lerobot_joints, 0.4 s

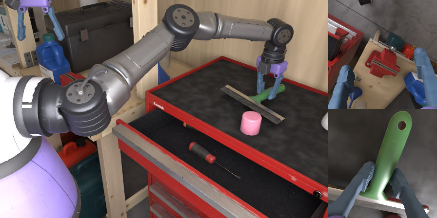R joints 111 34 111 47 55 78 -21, 408 -765 42, 3 -3 -100, -80 -60 0, 28. L joints 132 1 -95 81 -48 93 -101, 372 -63 248, 0 0 -100, 0 100 0, 100. Torso joints 230. Camera -499 -430 562, 84 1 -55, 1 -100 0
{"right_j1.pos": 111.2, "right_j2.pos": 33.6, "right_j3.pos": 110.9, "right_j4.pos": 47.0, "right_j5.pos": 55.3, "right_j6.pos": 77.7, "right_j7.pos": -21.1, "right_grip.pos": 28, "left_j1.pos": 132.1, "left_j2.pos": 1.2, "left_j3.pos": -95.2, "left_j4.pos": 81.1, "left_j5.pos": -47.9, "left_j6.pos": 92.9, "left_j7.pos": -100.9, "left_grip.pos": 100, "t1.pos": 229.6}

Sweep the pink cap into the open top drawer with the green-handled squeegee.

{"right_j1.pos": 113.9, "right_j2.pos": 37.2, "right_j3.pos": 109.8, "right_j4.pos": 49.6, "right_j5.pos": 54.2, "right_j6.pos": 76.0, "right_j7.pos": -34.1, "right_grip.pos": 0, "left_j1.pos": 132.1, "left_j2.pos": 1.2, "left_j3.pos": -95.2, "left_j4.pos": 81.1, "left_j5.pos": -47.9, "left_j6.pos": 92.9, "left_j7.pos": -100.9, "left_grip.pos": 100, "t1.pos": 229.6}
